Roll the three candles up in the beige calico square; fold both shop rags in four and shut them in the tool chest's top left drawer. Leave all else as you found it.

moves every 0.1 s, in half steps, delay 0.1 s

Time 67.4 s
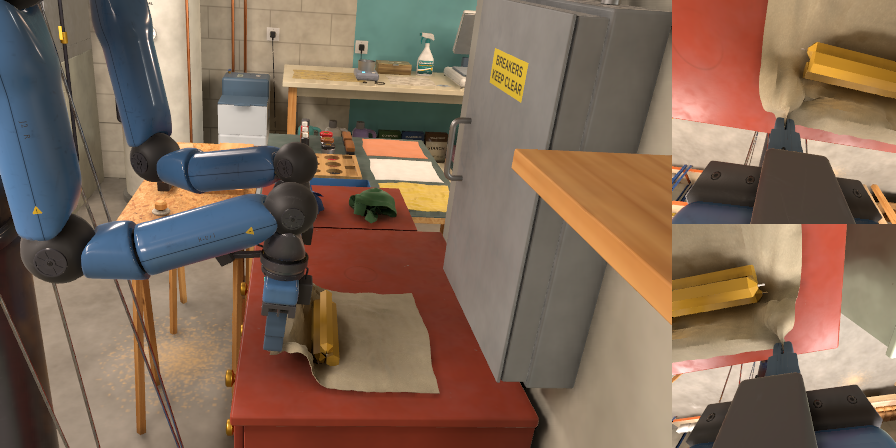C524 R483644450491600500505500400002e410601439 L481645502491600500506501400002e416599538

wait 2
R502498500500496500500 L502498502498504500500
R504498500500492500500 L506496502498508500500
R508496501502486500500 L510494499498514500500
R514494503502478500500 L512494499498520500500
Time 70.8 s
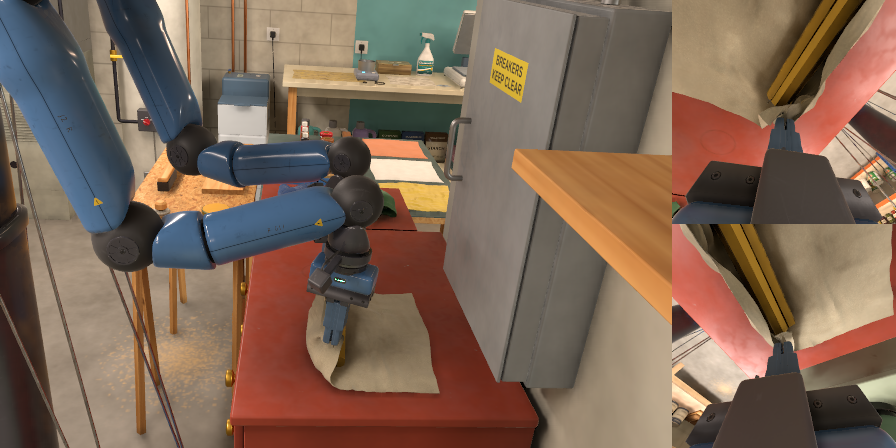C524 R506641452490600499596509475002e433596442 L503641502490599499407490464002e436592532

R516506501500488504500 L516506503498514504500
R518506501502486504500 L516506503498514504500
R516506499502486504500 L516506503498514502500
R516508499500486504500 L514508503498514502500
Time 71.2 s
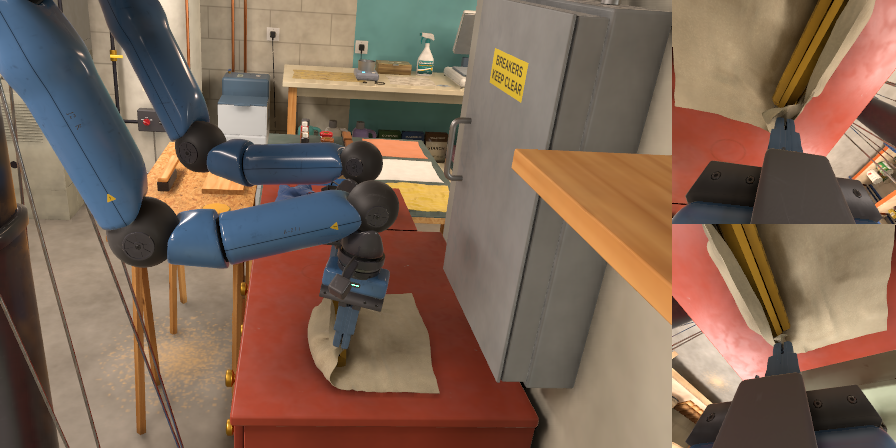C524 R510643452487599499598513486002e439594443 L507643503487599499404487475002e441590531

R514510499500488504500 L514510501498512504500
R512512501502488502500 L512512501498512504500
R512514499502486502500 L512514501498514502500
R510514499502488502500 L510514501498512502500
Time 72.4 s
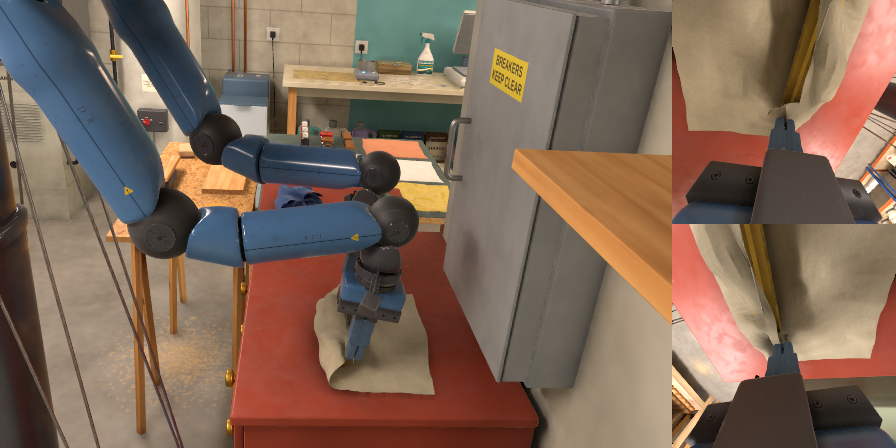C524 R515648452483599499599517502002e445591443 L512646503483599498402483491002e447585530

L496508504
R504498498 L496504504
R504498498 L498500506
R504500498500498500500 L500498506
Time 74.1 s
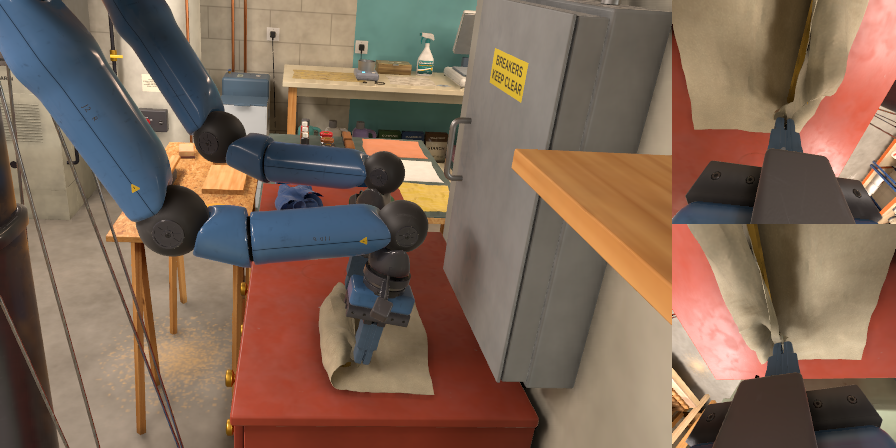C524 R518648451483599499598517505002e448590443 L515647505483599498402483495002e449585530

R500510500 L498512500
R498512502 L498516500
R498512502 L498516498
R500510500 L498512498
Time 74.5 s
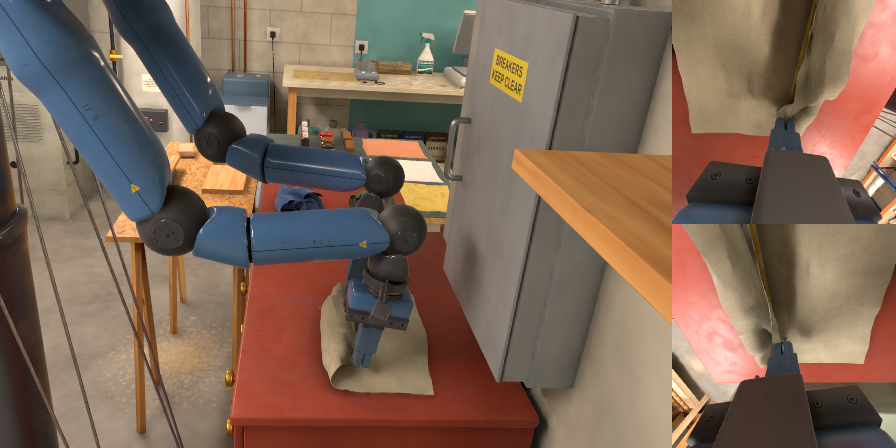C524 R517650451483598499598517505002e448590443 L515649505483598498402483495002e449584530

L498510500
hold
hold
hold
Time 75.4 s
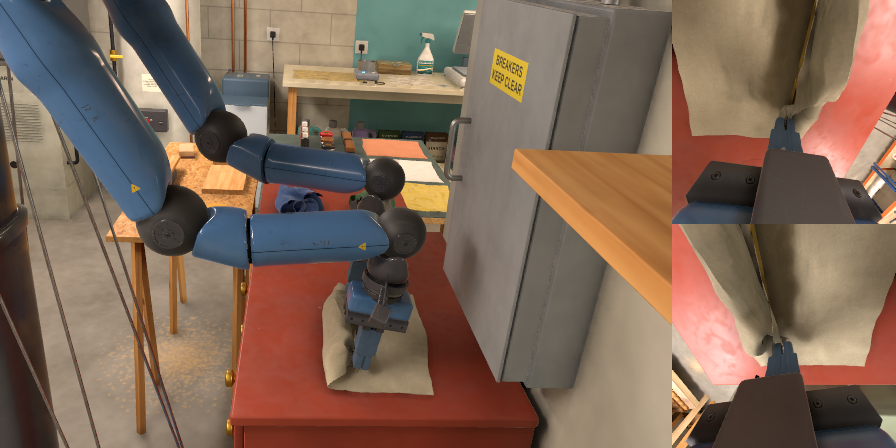C524 R518651451483599499598517505002e448590443 L515650504483598497402483495002e449584530

hold
hold
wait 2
R500500500500500500504 L498504502502500500510
L496506502504500500504
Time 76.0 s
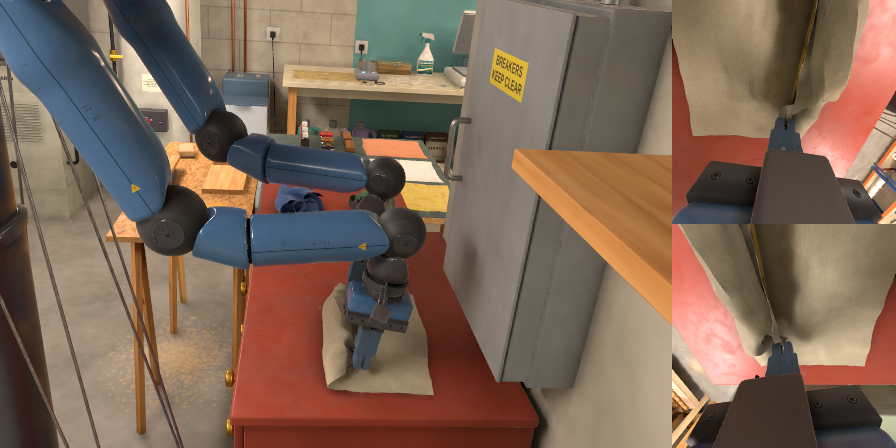C524 R517651451483599499598517505002e448590443 L515650504483598497402483495002e450584530

R502500500500500500508 L496508502504500502507
R506500500 L500506502
R508500499500498500506 L504502502502500500514
R506498500 L506498500
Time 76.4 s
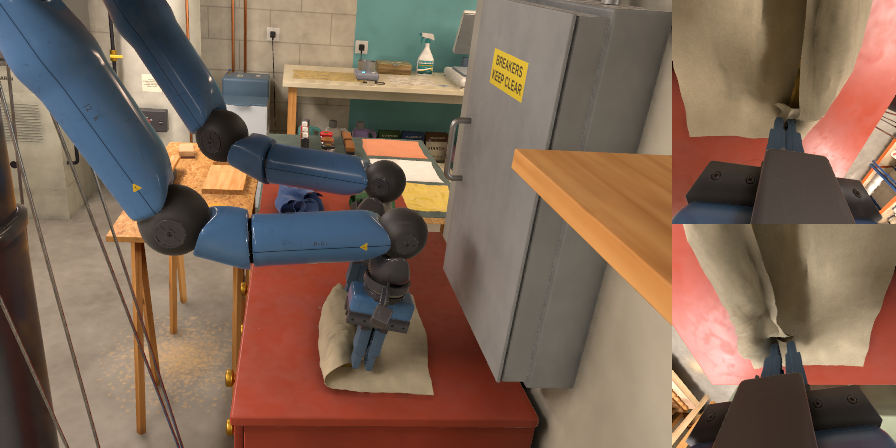C524 R518651451483598499598517505015e449589443 L515651505482598499402482495012e450584530

R504496502500500500506 L506496500500500500505
R504490502 L504490500
R502482500500500500504 L502484502500500500503
R500474498 L500476502
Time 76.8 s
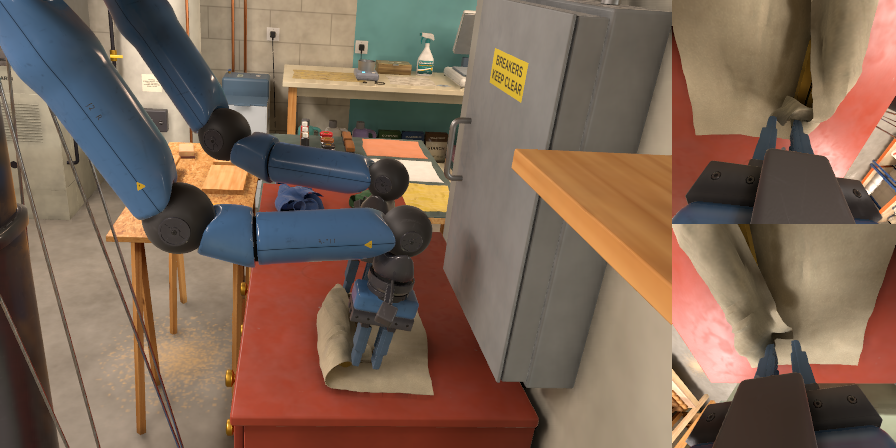C524 R519650451483598499598517506026e450589443 L516649505482598499402482495025e451583530

R500468498500500500503 L500470502500500500504
R500466498 L498468500
R498468500500500496509 L496470498500500496509
R492472505499500488500 L494474496501500488500
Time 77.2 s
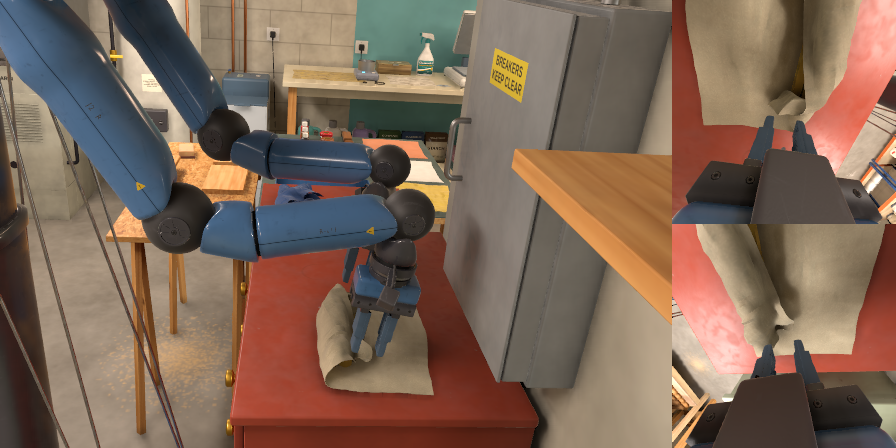C524 R520643451483599499598517506035e450589443 L516643505483598499402483495036e451583530

R485478509501500482516 L487480491500500480516
R481482514502500474500 L481484487502500474500
R477486514502500470518 L479486486502500470518
R477488514502500470500 L479488486502500470500
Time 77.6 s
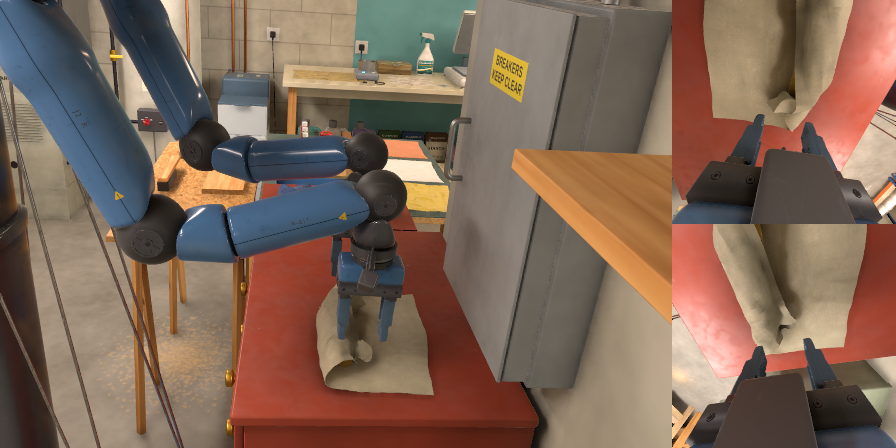C524 R517639453500600499600501506060e441593443 L514639503499600500400499494061e442589531

R483490511502500474507 L483490487502500476507
R489492507503500482500 L489492491501500482500
R494496504501500490500 L496496494499500490500
hold
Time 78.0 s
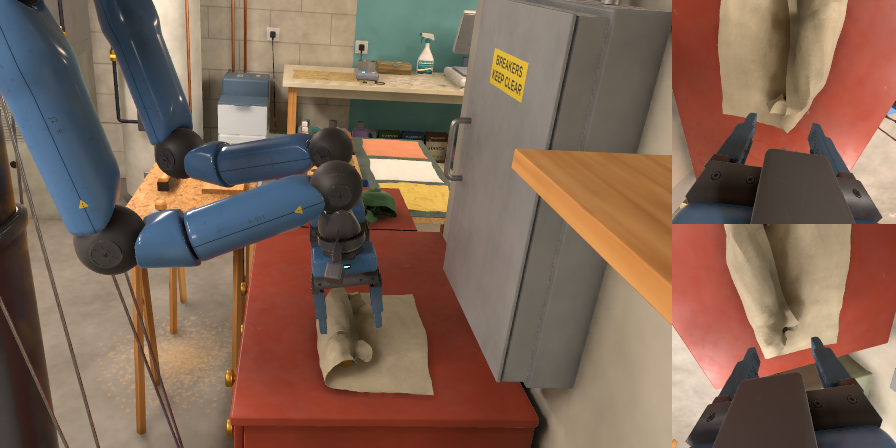C524 R513636455517599501598483506075e427598442 L510636501517599501402517495075e430594532

hold
hold
hold
R496502504500500502500 L498502496500500502500
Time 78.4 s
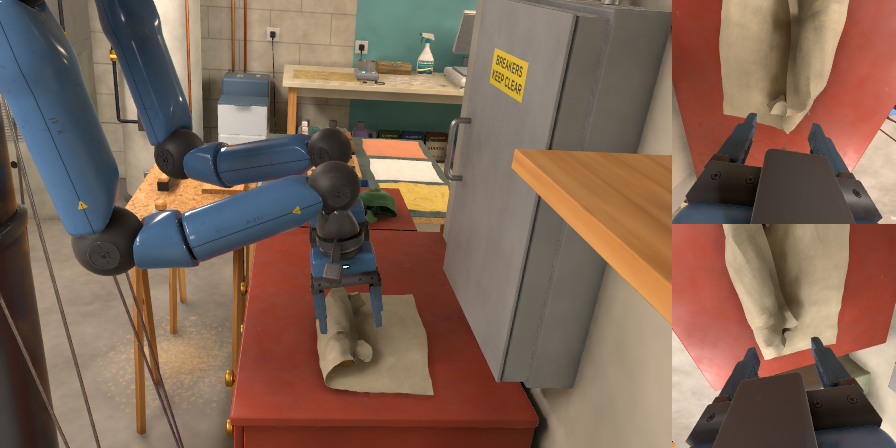C524 R513636456517598501598483506075e426598442 L510637501517599500402517494075e429595533

R495508508500500504505 L497508492500500504505
R493514517499500508500 L497514484501500508500
R490520523499500514509 L494518476499500512509
R488524527499500516500 L494524470499500516500
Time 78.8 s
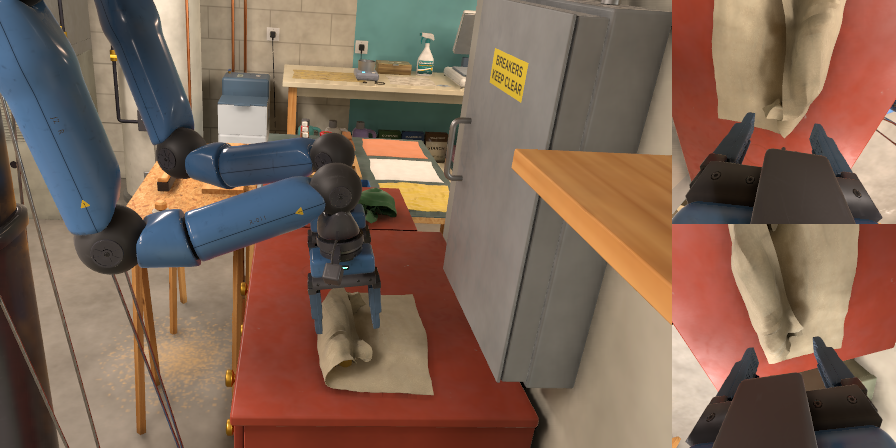C524 R511639458513599500599487506084e427598443 L510639498512599501401512494084e431594532

R486528527499500516500 L494528470499500516500
R488528523499500514500 L494528476499500514500
R491526515499500510500 L495526482499500510500
R495526508 L495526490
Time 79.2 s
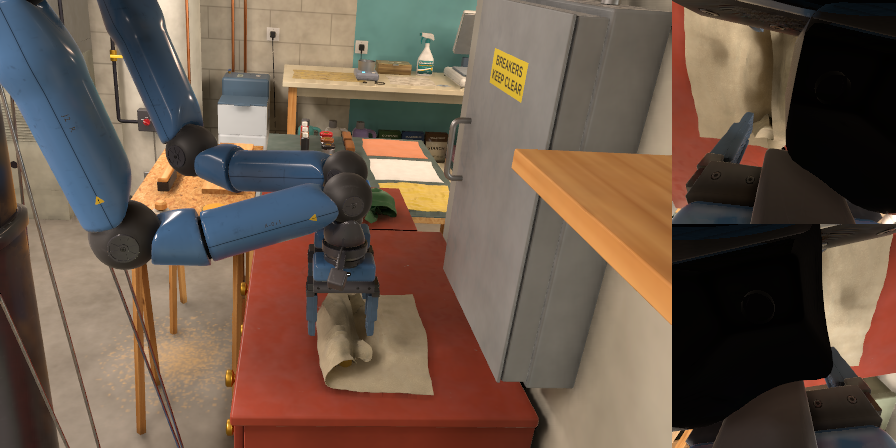C524 R509646464501600499600499506084e431597445 L508646492500600500400500494084e437591527

R496526504500500500503 L498526496500500500503
R498526500 L498526500
R500526500 L500526500
R500524500 L500524500
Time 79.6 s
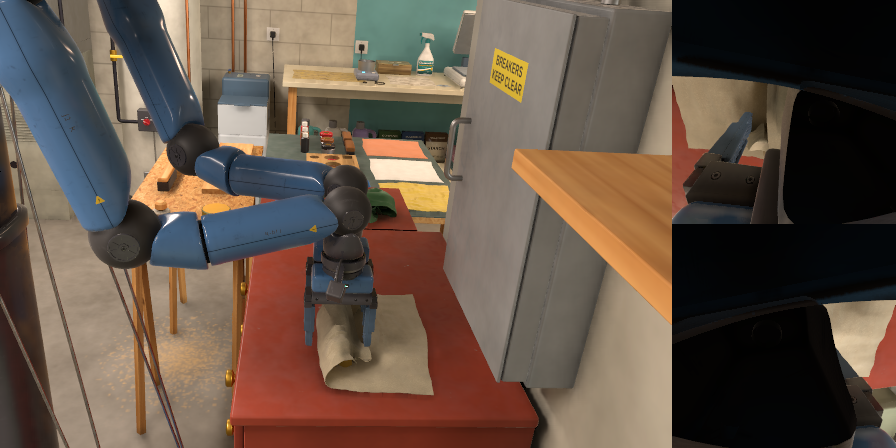C524 R509651464500600499600500506087e431597445 L508651491500600500400500494087e437591527

R500520500 L500520500
R500514500 L500514500
R500508500 L500508500
hold
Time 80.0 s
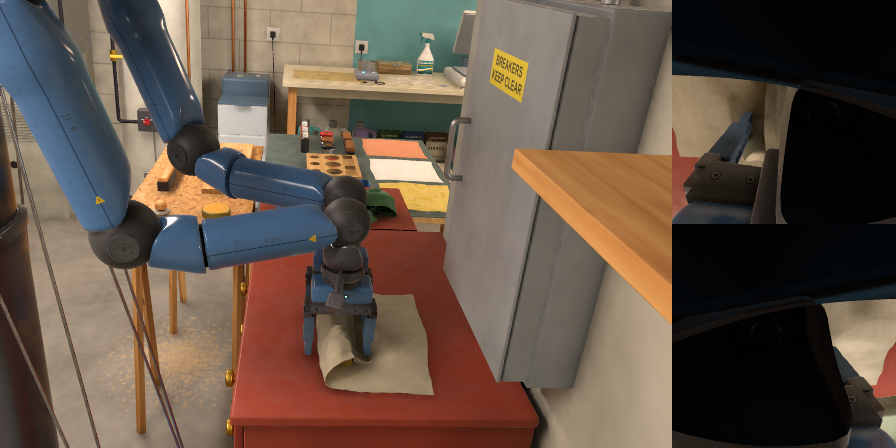C524 R509655464501600499600500506087e431597445 L508655491500600500400500494087e437590527

hold
hold
R500500500500500500496 L498500500500500500496
hold
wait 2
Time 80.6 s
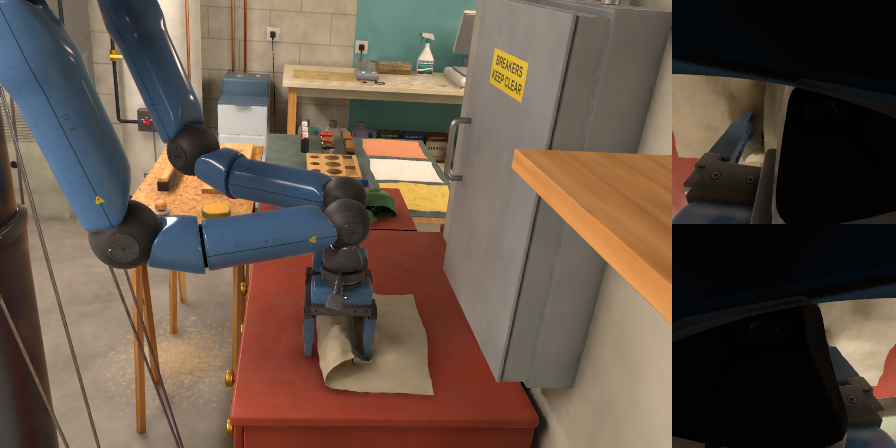C524 R509655464501600499600499506087e431597445 L508655491500600500400500494083e437591527

hold
hold
R498498500500500500494 L500500500500500500494
hold
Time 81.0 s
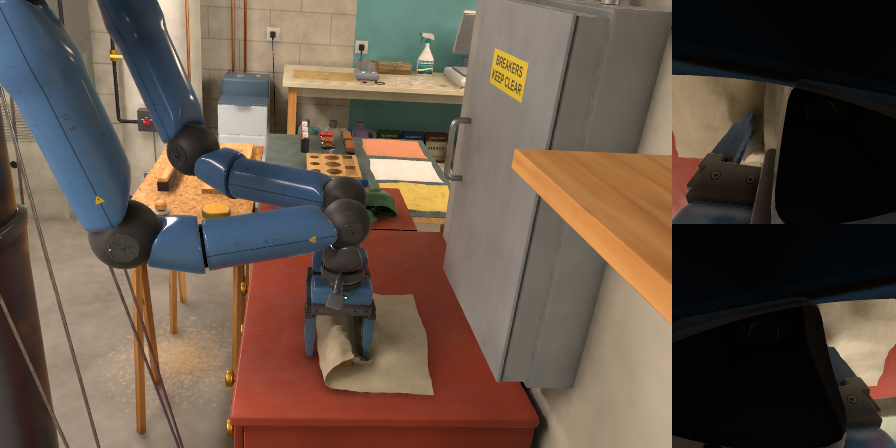C524 R509655464501600499600499506077e431597445 L508655491500600500400500494077e437591527

R500500500
L500498500
R500500500500500500494 L500498500500500500494
hold
hold
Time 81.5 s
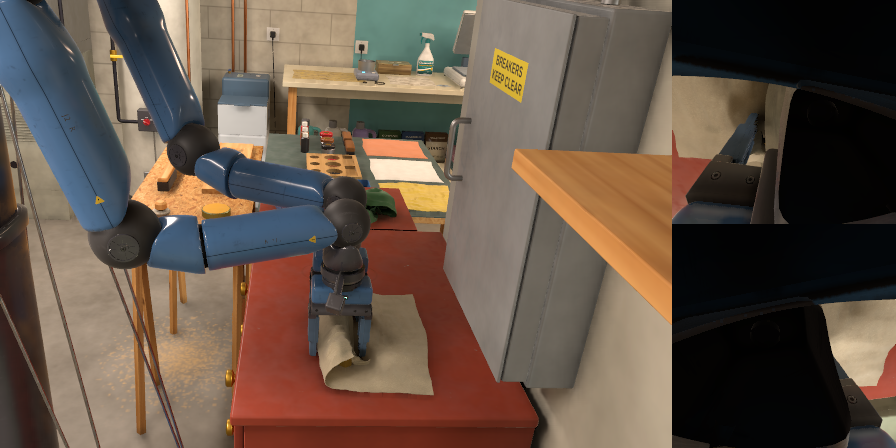C524 R509655464501600499600500506071e431597445 L508655491500600500400500494071e437590527

hold
R500500500500500500494 L500500500500500500494
hold
R500498500500500500497 L500500500500500500497
hold
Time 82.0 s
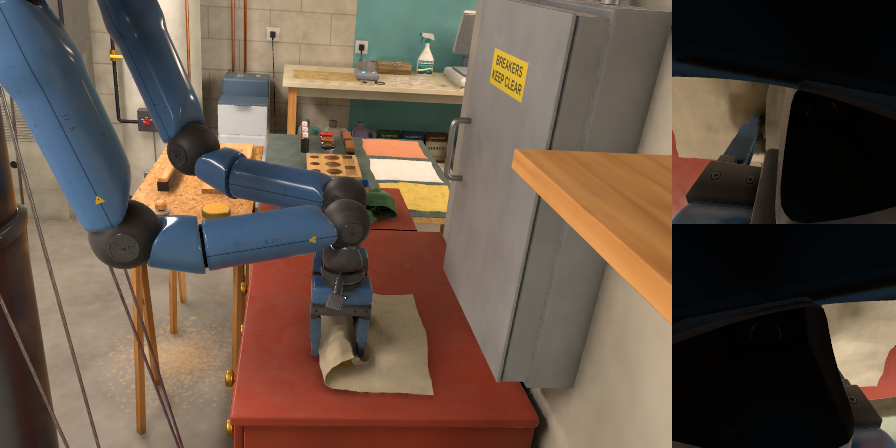C524 R509655464501600499600500506065e431597445 L508655491500600500400500494065e437590527

hold
hold
R498500500500500500494 L498498500500500500493
hold
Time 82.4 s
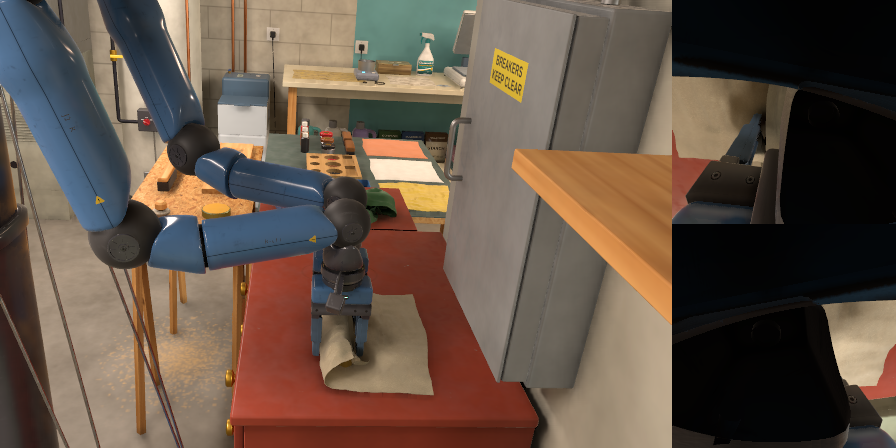C524 R509655464500600499600500506056e431597445 L508655491500600500400500494055e437590527

R500500500500500500497 L500500500
hold
R500500500500500500496 L500500500500500500494
hold
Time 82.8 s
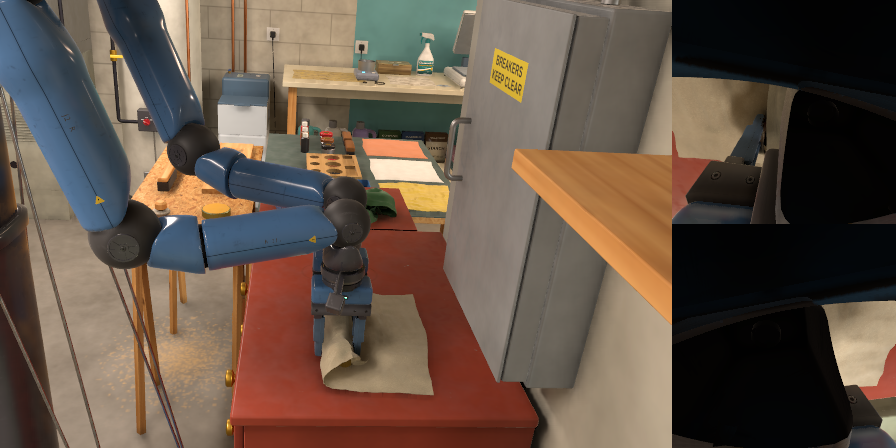C524 R509655464500600499600500506050e431597445 L508655491500600500400500494050e437590527

R500500500500500500497 L500500500500500500497
hold
R498500498500500500494 L500498500500500500494
hold
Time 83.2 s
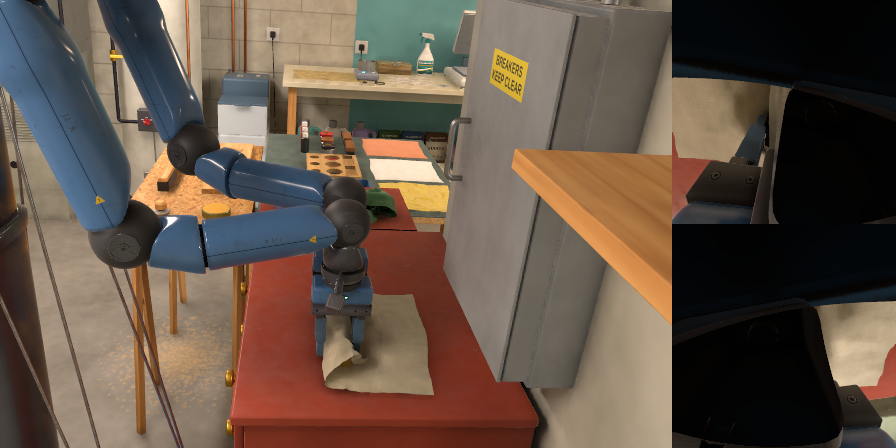C524 R509655464501600499600499505048e431597445 L508655491500600500400500495048e437590527

R498500500500500502494 L502500502500500500494
hold
hold
R498502498500498500500
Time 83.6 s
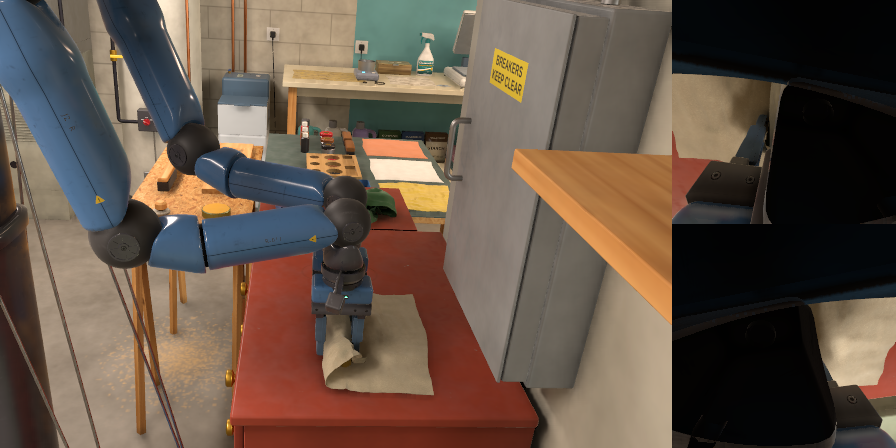C524 R509655464500600500600500505048e431597445 L508655491499600500400499495048e437590527

hold
hold
hold
hold
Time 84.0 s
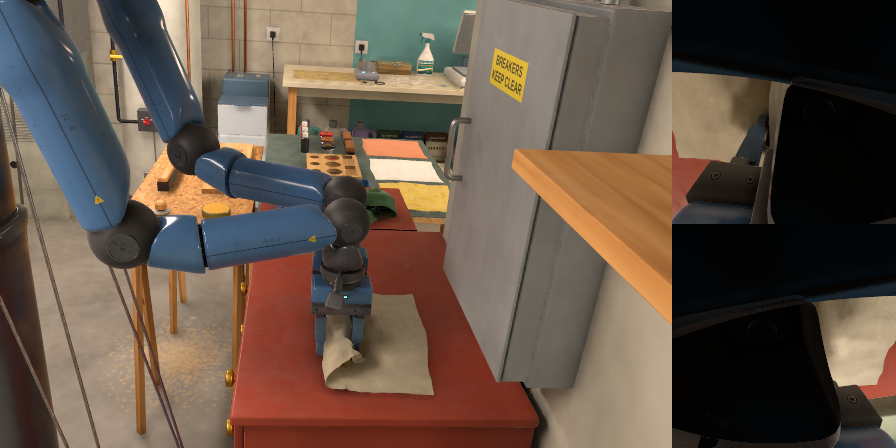C524 R509655464501600500600499505048e431597445 L508655491499600500400499495047e437590527

hold
R498502500500498504492 L502500500500498502492
R498500500498498506500 L500500500498498504500
R498498498499498510500 L500498500499498508500
R496496500499498516500 L500496502499498514500
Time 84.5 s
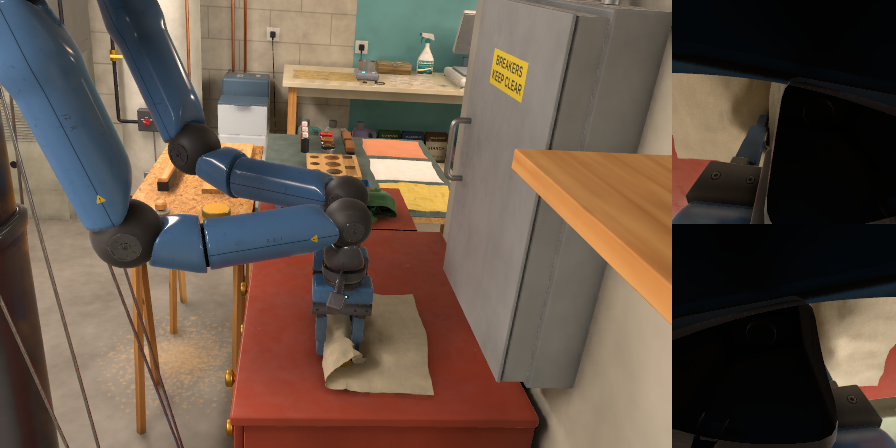C524 R509655464498600499600502505047e433596445 L507655491497600500400497495047e439590527

R496494500500500520500 L498494502499500518500
R496492498500500520492 L498492500499500518500
R496492498498498522500 L498490500500498520493
R494490500498498522500 L496488500500498520504
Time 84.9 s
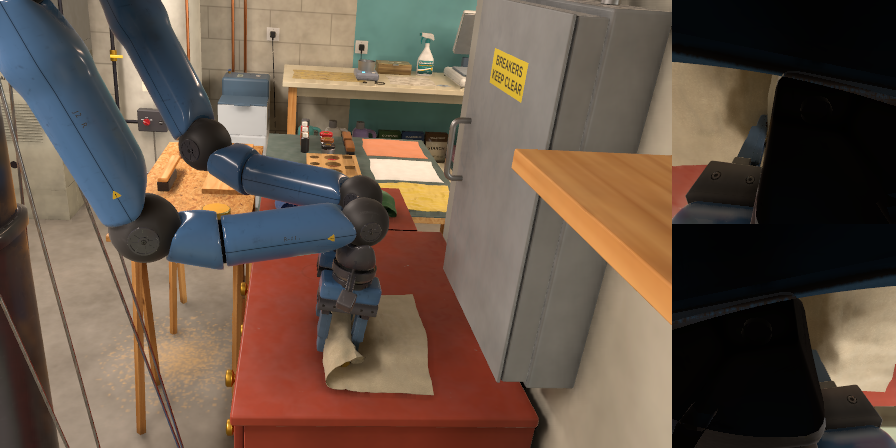C524 R508653464484599499599516505044e441593447 L507654491483599499402483495044e446585525

R494490500500500520500 L496488500500500520500
R496490500500500520500 L496488500498500520500
R496490500498498522500 L498488500498500520500
R496490500498498522500 L498488500500500520500
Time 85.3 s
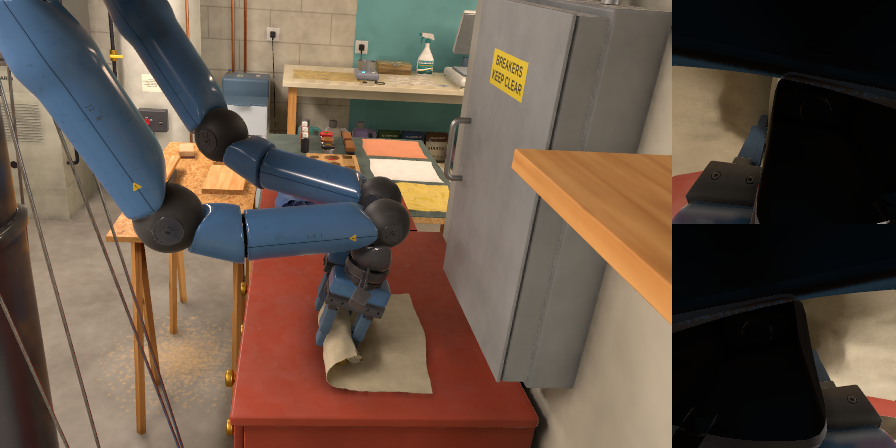C524 R507652464471596498595529505044e447590448 L506652491470595499405470495044e452581523

R498490500500500520500 L498490500500500520500
R498490498500500520500 L498490498498500520500
R496490498499500518500 L498490498497500518500
R496492500499500514500 L496490500499500514500
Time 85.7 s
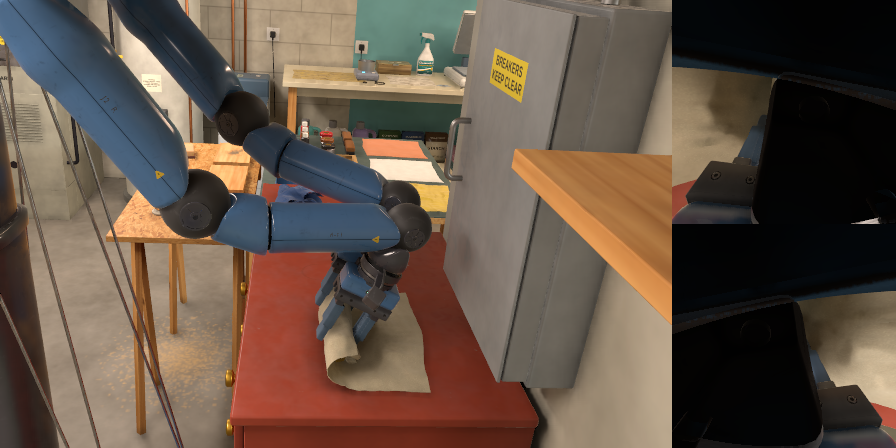C524 R507650464454589497588546505044e457583450 L505650491453588497412453496044e465568520

R498494500499498510500 L496494500501500510500
R498494500501498508500 L496494500500500506500e541436487
R500496500500500504500 Le524464494
hold
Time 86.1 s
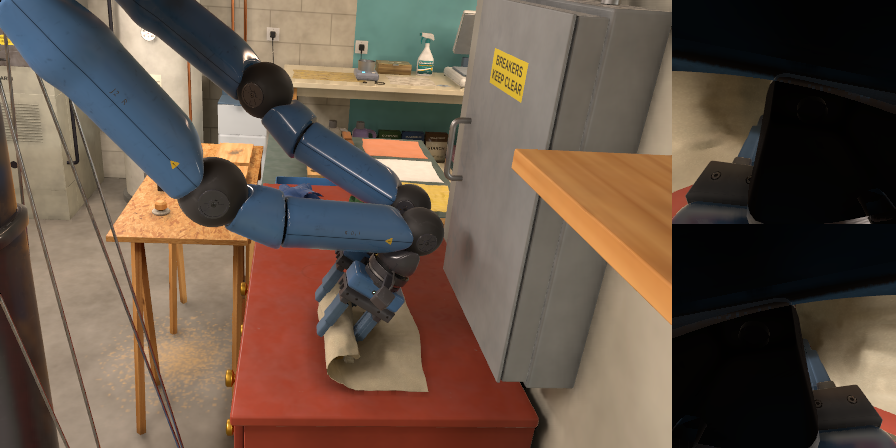C524 R506649464447585497585553505044e461580450 L505649491447585497415447495044e472556518

hold
L498498502498500500500
hold
hold
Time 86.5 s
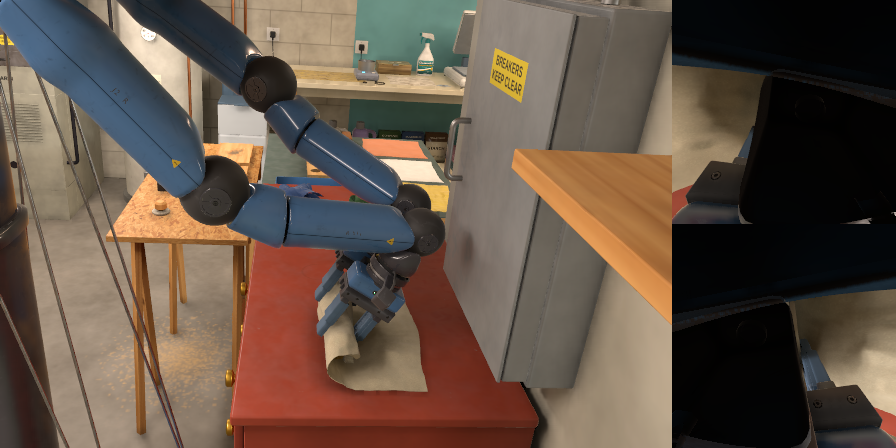C524 R506649464447585497585553505044e461580450 L504649491447585497415447495044e473556518

hold
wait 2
L498498500500500500492
hold
hold
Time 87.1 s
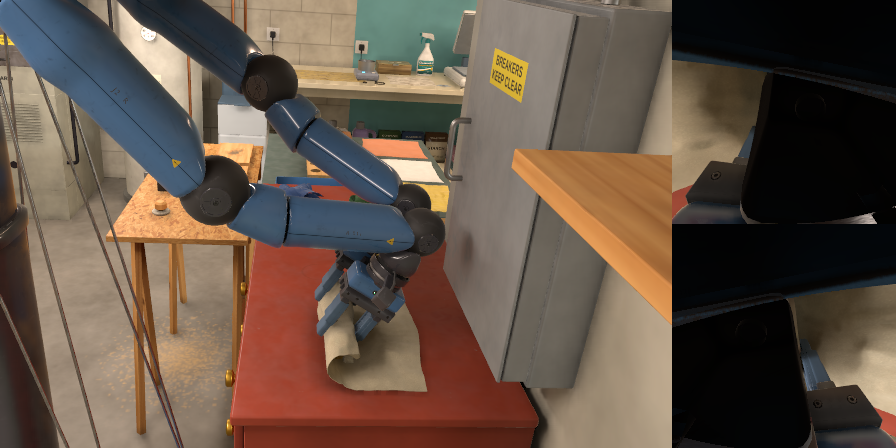C524 R506649464447585497585553505044e461580450 L504649491447585497415447495044e473555517

hold
hold
R500498500500500500509
Le490518505
R500500500500502498510 Le485530507
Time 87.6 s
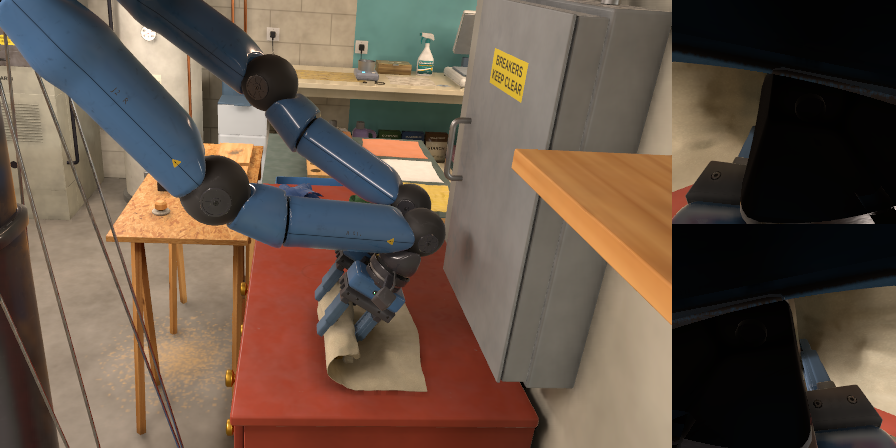C524 R506649464447585497584553505044e461580450 L504649491447585497415447495044e473555517

R500500500500500498508
R498498500500500500506
Le512484497
L502498500
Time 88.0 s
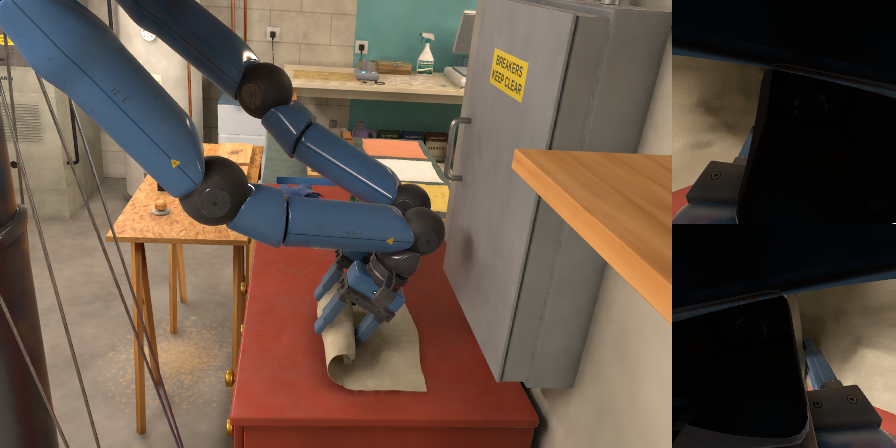C524 R506648464447585497585553505052e461581450 L504649491447585497415447495044e472558518

hold
Le504494498
hold
R500500500500500500507
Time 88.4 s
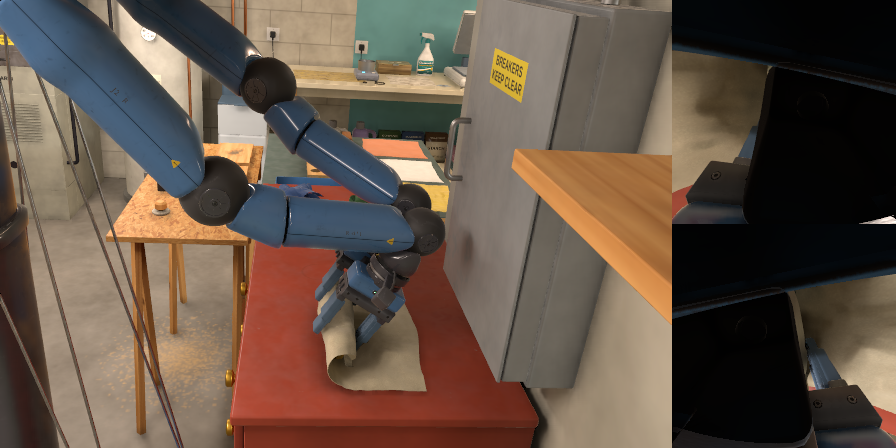C524 R506649464447585497585553505060e461581450 L505649491447585497415447495044e473556518

R500500500500500496500 Le494510502
R502498502499500490503 L500498498e486522505
R500496502501500482500 Le480530506
R500492500502500474500 L498498500500500498500
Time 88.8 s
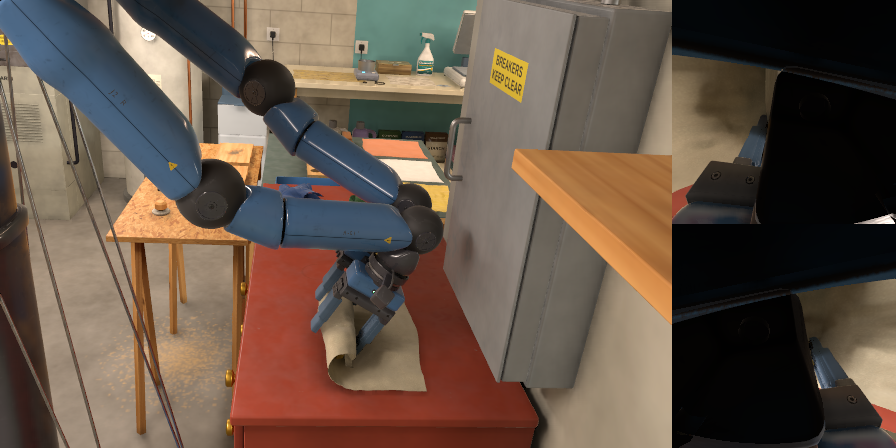C524 R507649464450587497587550505070e459582450 L505649491447585497415447495044e471558518

R500490498502500470500 L496496500
R502490500501500468503
R502490500501500466500
R502492500501500466500 L500498498500500498500
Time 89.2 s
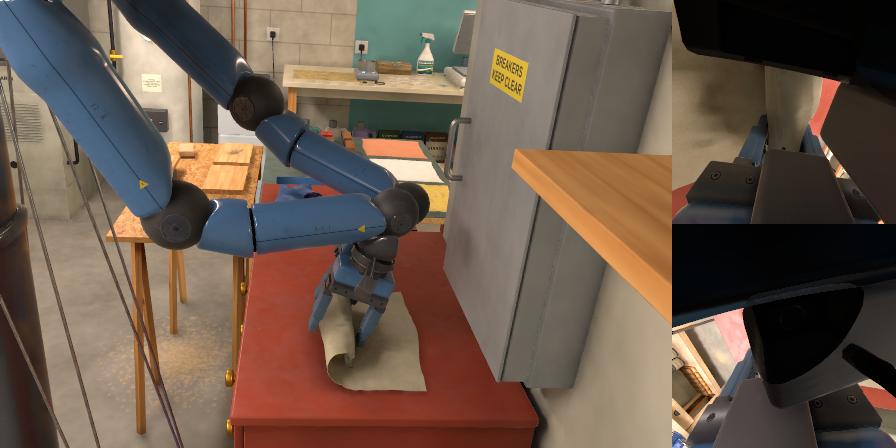C524 R507647464471596498595529505073e446591448 L504648491448585497415448495043e467565520

R500492500501500468500
R500490500501500468500
R498490500501500466500
R498490500503500466497
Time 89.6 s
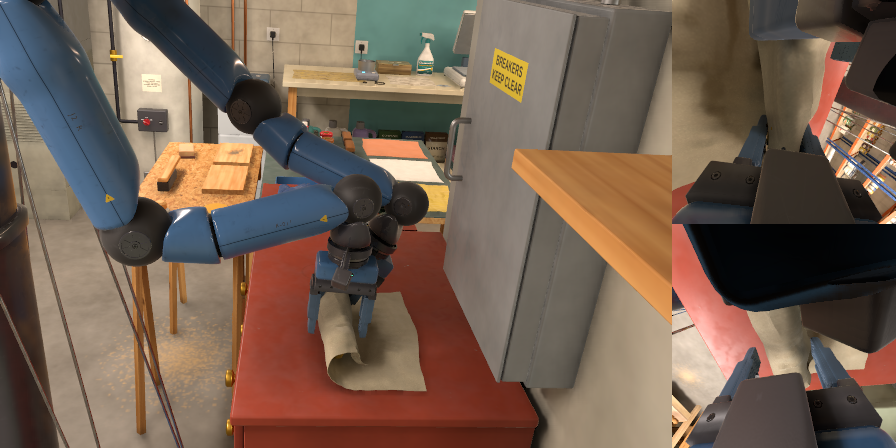C524 R508645464496600499600504505073e433596445 L504648491449586498414448495043e466567520

R496492500503500468500
R496496500501500468500 L500498500
R496498500501500466500
R496498498501500466500
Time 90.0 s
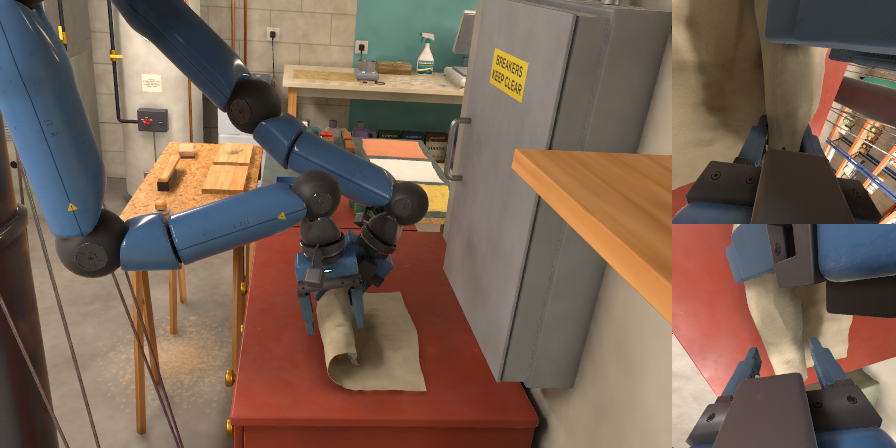C524 R507643464522598501597478505070e419600442 L504648491449586498414449495043e466567520

R494500498501500466500
R494500500501500466497
R496500500503500466500
R498498500503500466500
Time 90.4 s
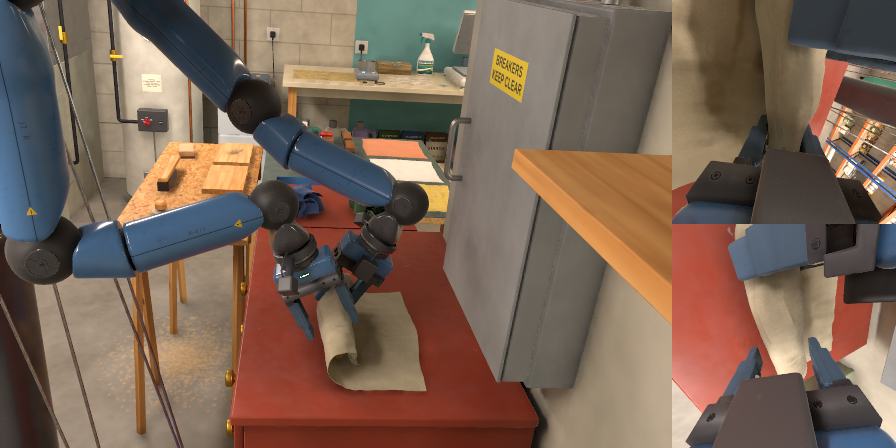C524 R506643464546589502588454505067e404601438 L504648491449586498414449495043e466567520

R498500500501500466500
R498500500501500466495
R498500500501500468500
R498498500502500470500
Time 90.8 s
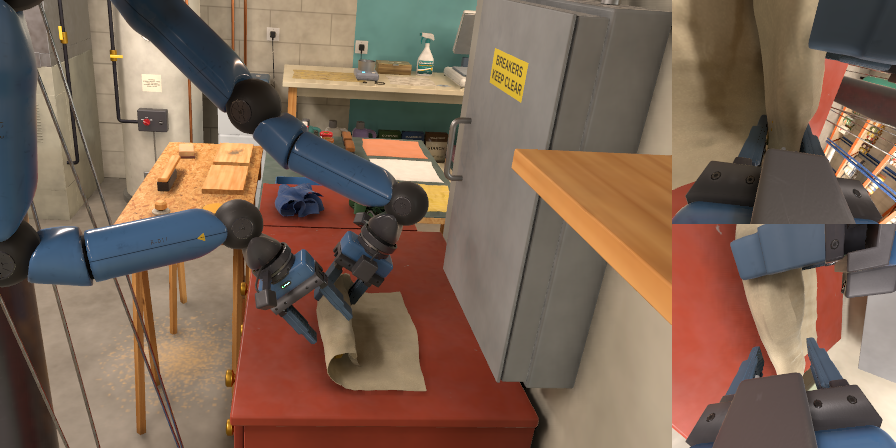C524 R506643464570572503571430504062e390599432 L504648491449586498414449495043e466567520

R498498500502498478500
R498498500501498486500
hold
hold
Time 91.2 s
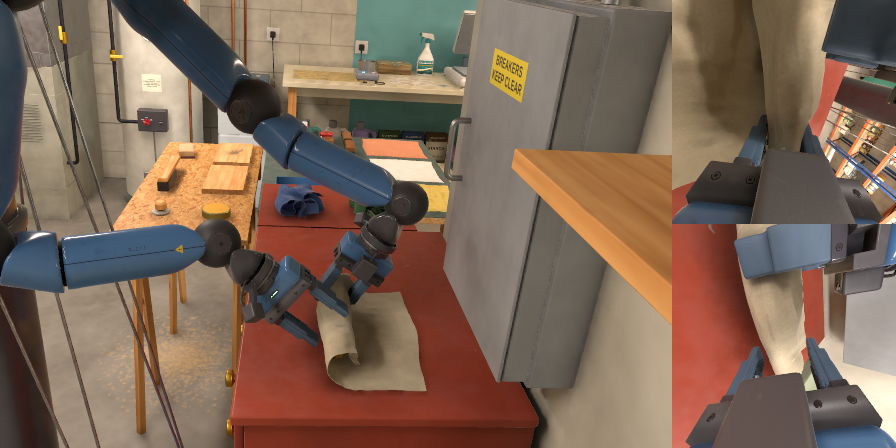C524 R506643464579561504561421504062e386598430 L504648491449586498414449495043e466567520

hold
R500500500
R504504500
R508506501
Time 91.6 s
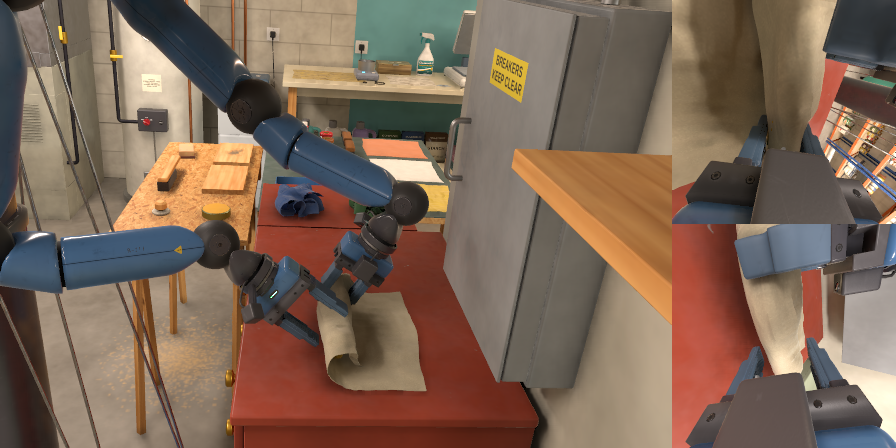C524 R506643464580560504560420504062e386598430 L504648491449586498414449495043e466567520

R514510501
R518514501
R520514500
R518512503500500500495
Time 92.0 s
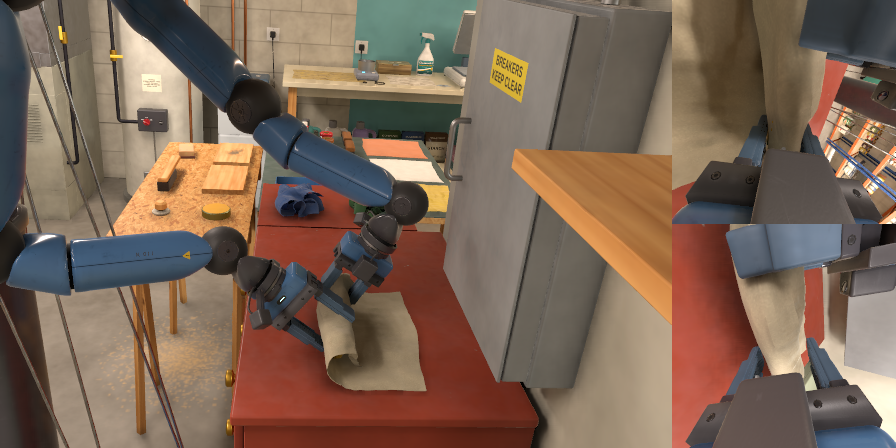C524 R509646464580560504560420504062e389599432 L504648491449586498414449495043e466567520

R512510501
R506506500
hold
hold
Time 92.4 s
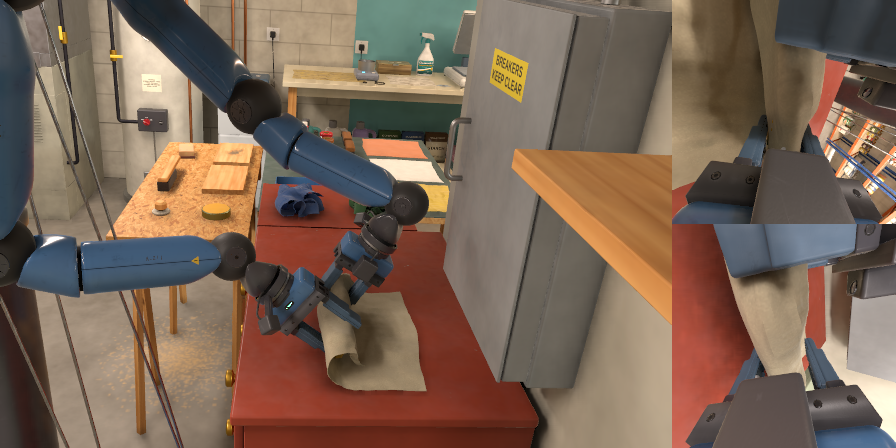C524 R512647464580560504560420504057e391600433 L504648491449586497414449495043e466567520

R500498500500500498493
R500500500
R500500502500500500500
hold
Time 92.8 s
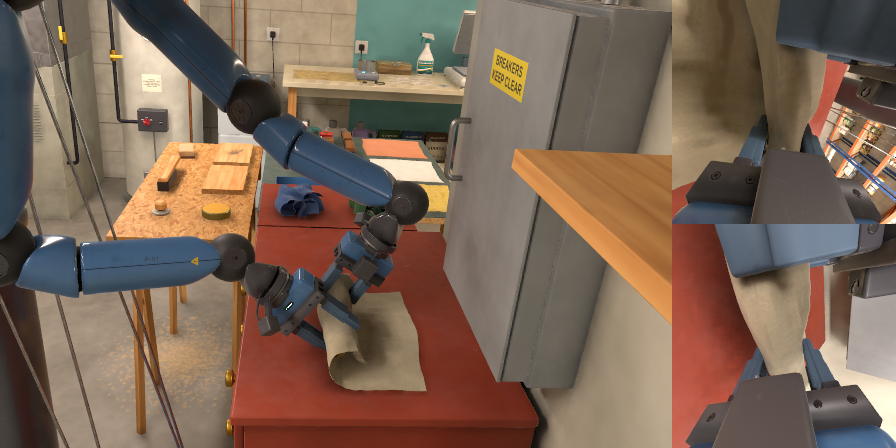C524 R512648464580560504560420504050e391600433 L504648491449586497414449495043e466567520

R500498500
R500498500500500500494
hold
hold
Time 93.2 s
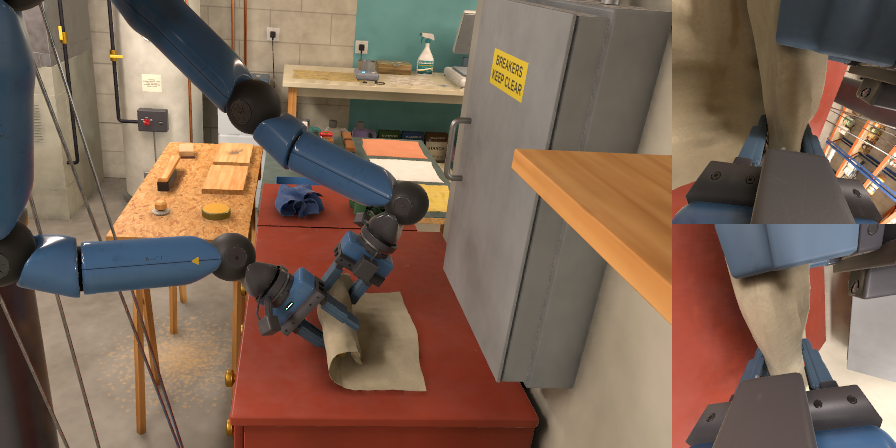C524 R512648465580560504560420504048e391600433 L504648491449586497414449494043e466567520

R498498500500500500492
hold
R500500500500500498492
hold
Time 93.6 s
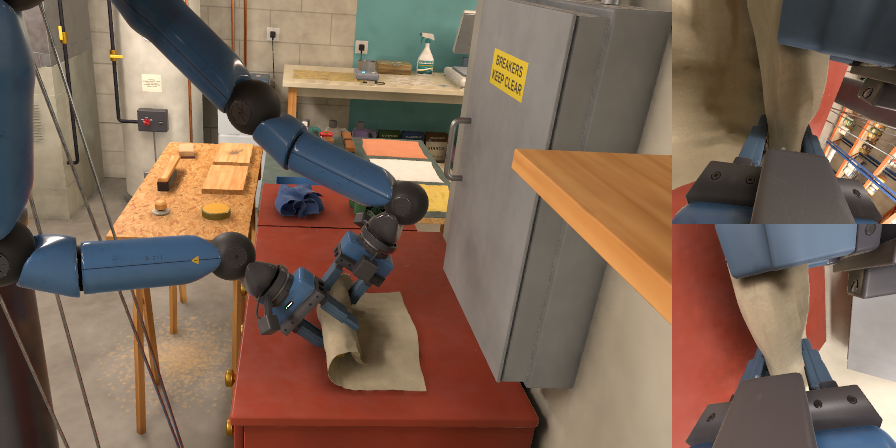C524 R512648464580560504560420503047e391600433 L504648491449586497414449494043e466567520

hold
hold
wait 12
L498498500498502500509
hold
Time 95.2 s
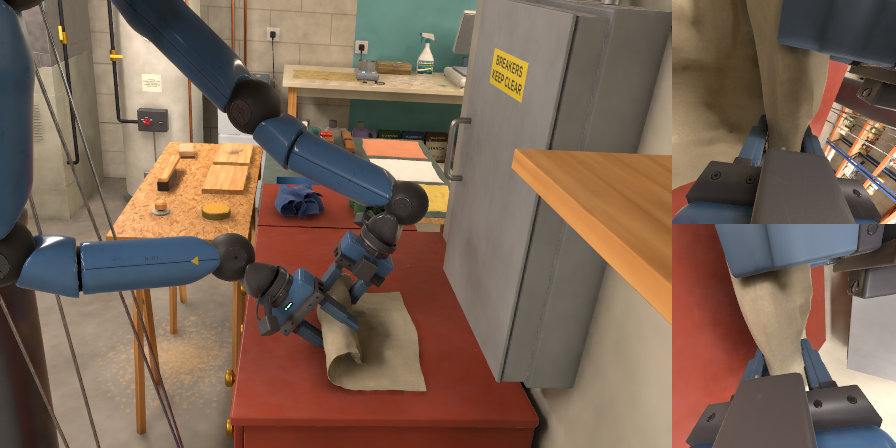C524 R512648464580560504560420504047e391600433 L504648491449586497414449494043e466567520

L498498500498502502510
R500500502500500500492 L500498500498502502505
R500498500 L500500500500500500504
hold
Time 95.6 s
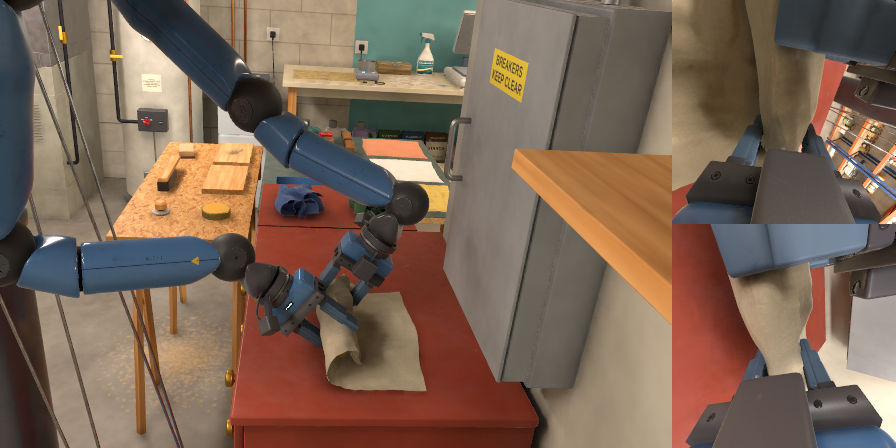C524 R512648465580560504560420504044e391600433 L504648491448586497415448495053e466566520

hold
L500498500
L500498500500500500507
hold
